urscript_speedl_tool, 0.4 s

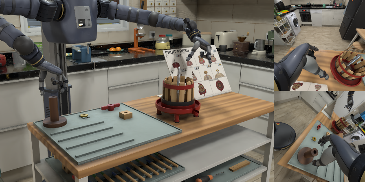R -348 342 1235, 0 100 0, 81 0 59, 66, tips 15 4 125, 23 86 126, 6 83 125, -10 40 66, -21 39 59. L 308 262 1503, -29 82 -49, -86 0 51, 70, tips 15 12 123, 15 -103 125, 6 -44 74, -10 -40 66, -21 -39 59. Base. Camera 499, 0 27 96, 100 0 0

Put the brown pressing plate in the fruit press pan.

speedl(in_tool([0.001, -0.002, 0.042, 0.00, 0.00, 0.00]), a=5) # right
rq_move(126) # right
set_thumb([0.000, 0.022, 0.000]) # right
set_index([0.000, -0.007, 0.000]) # right
set_middle([0.000, -0.004, 0.000]) # right
set_ring([0.000, 0.000, 0.000]) # right
set_little([0.000, 0.000, 0.000]) # right
speedl(in_tool([0.000, 0.000, 0.000, 0.00, 0.00, 0.00]), a=5) # left
rq_move(68) # left
set_thumb([0.000, 0.000, 0.000]) # left
set_index([0.000, 0.000, 0.000]) # left
set_middle([0.000, 0.000, 0.000]) # left
set_ring([0.000, 0.000, 0.000]) # left
set_little([0.000, 0.000, 0.000]) # left
set_base([0.000, 0.000, 0.000])
